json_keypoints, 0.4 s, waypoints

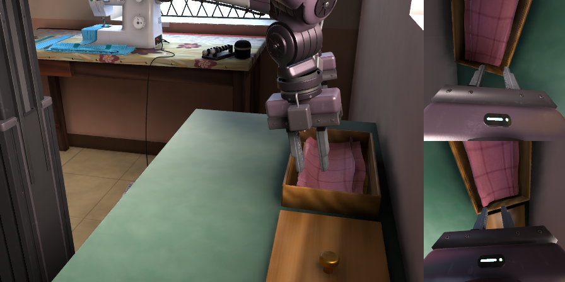R 502 -37 84, 20 1 -98, 97 -12 20, 30. L 490 195 86, 19 0 -98, -98 -12 -19, 42. Base. Camera 514 -738 428, -23 88 -41, 97 25 -1
{"right": {"points": [477.3, -38.5, 201.1, 477.4, -34.4, 78.5, 526.2, -40.6, 88.7]}, "left": {"points": [467.3, 195.5, 203.4, 459.6, 191.4, 79.8, 520.1, 198.7, 91.3]}, "base": [0.0, 0.0, 0.000]}

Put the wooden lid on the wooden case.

{"right": {"points": [480.9, -84.8, 199.5, 484.2, -69.1, 77.3, 533.2, -94.4, 88.3]}, "left": {"points": [437.7, 199.2, 212.0, 426.8, 183.0, 87.8, 492.8, 216.4, 100.3]}, "base": [-0.4, 0.4, 0.000]}
